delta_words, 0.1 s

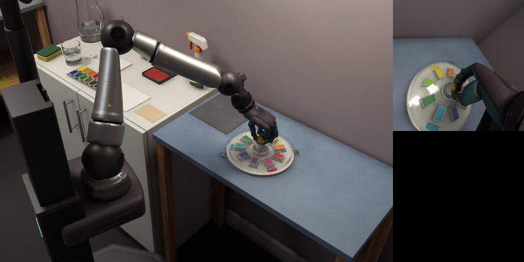R 209 935 1139, 1 100 1, 98 0 -22, 19, tips 15 29 124, 24 63 125, 6 63 124, -10 43 56, -22 42 51. Base. Camera 1006, 0 62 78, 100 0 0

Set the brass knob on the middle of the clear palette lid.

R down 1 away 1 tipnear 1 ccw 10 tipleft 1 close 14t500504499i500498499m500499500r500500500l500500500 B500500500
